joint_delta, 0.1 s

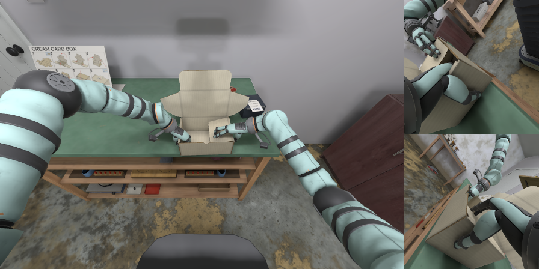R joints 39 28 -18 82 109 -81 -43, 530 -91 892, 16 36 -92, 6 92 38, 75, tips 12 -4 104, 18 84 106, 4 82 105. L joints 100 35 -129 73 -15 37 71, 526 95 842, 7 8 -99, 10 99 9, 3, tips 13 -26 103, 18 -43 104, 2 -41 104. Torso joints 266. Base. Head 1 44. Camera 127 0 1390, 65 1 -76, 1 -100 0

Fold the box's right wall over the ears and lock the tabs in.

R527506474477506468514498t500501500i500504499m500495500 L498498500499499497499497t499476489i497519489m503509494 B500500500
